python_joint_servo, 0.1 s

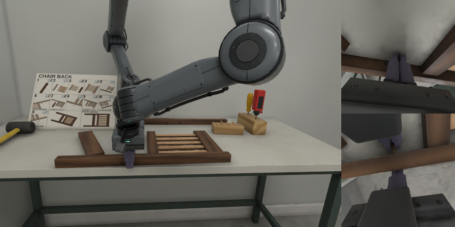R joints 0 16 -113 87 34 -58 19, -44 40 19, 12 22 -97, 88 -47 0, 0. L joints 9 43 -100 101 -12 -34 -12, -10 102 17, -19 -36 -92, 88 -47 0, 6. Torso joints 655. Base. Camera -297 -523 349, 57 78 -25, 81 -58 4
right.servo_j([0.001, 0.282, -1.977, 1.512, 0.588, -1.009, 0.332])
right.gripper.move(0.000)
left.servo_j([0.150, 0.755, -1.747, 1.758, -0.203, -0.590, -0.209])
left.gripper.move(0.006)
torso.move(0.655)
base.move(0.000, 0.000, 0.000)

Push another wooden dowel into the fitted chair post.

right.servo_j([0.006, 0.291, -1.992, 1.523, 0.612, -0.987, 0.328])
right.gripper.move(0.005)
left.servo_j([0.151, 0.758, -1.745, 1.758, -0.211, -0.564, -0.209])
left.gripper.move(0.000)
